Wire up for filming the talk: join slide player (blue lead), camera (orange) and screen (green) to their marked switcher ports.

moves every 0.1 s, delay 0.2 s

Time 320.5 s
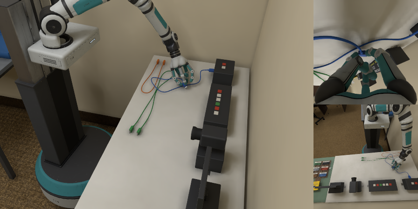C541 R542744581534581452547441434049t500528600i509498646m520528647r480528647l479486649e459613592

hold
R499499500
R499499500499500501500
R499500501498499503500
R499501502497498505500
R500501502496497505500
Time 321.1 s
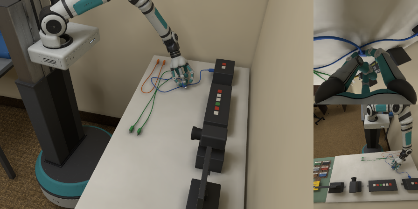C541 R541745581533581451547441434049t500528600i509498646m520528647r480528647l479486649e460614592

R500500501496497505500
R500500501496498505500
R499501502496498505500
R499501502496498504500
R499500502497499503500
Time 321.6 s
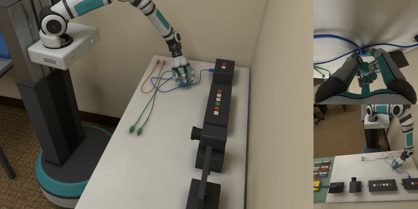C541 R542746582527580447556442441049t500528600i509498646m520528647r480528647l479486649e461618594

R499499501499499502500
hold
hold
R498499499
Ri511496500l489509498
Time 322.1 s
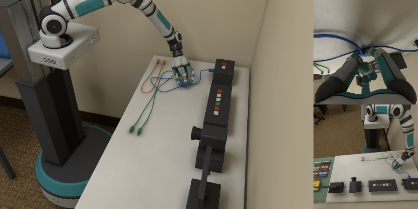C541 R542746583525580445559443444049t500528600i509498646m520528647r480528647l479486649e461621595

Rl483514498
Ri511496500l483515497
Ri513496500l497502498
Ri506498501l507494500
Rl510492501
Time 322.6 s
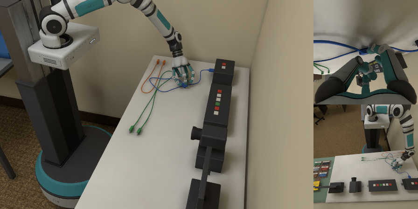C541 R542746583525580445559443444049t500528600i519494645m520528647r480528647l464501646e461620595

Ri499500501l507495500
Rl504498500
hold
hold
hold
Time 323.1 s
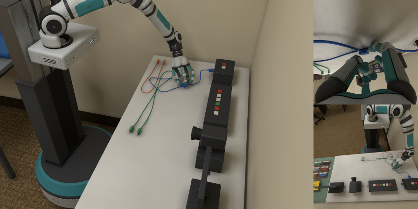C541 R542746583525580445559442444049t500528600i524493646m520528647r480528647l474492647e461620595

R498499500503502498500
R496499501506504497500
R495499502507505496500
R495500502507505496500
R495500502506505496500
R495500501506505497500
